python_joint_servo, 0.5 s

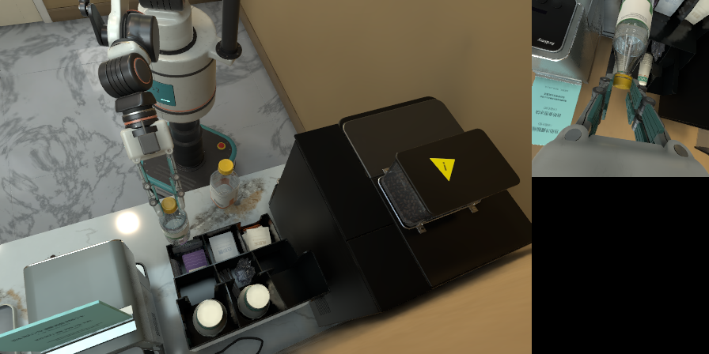R joints -26 14 130 27 41 -34, 613 368 376, 54 59 -59, -74 67 0, 30. Torso joints 223. Camera 822 578 1039, -47 -7 -88, -39 91 14
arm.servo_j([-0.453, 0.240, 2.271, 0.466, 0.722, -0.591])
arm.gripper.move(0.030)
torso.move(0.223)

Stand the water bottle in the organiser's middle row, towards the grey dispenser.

arm.servo_j([-0.553, 0.373, 2.091, 0.272, 0.650, -0.335])
arm.gripper.move(0.020)
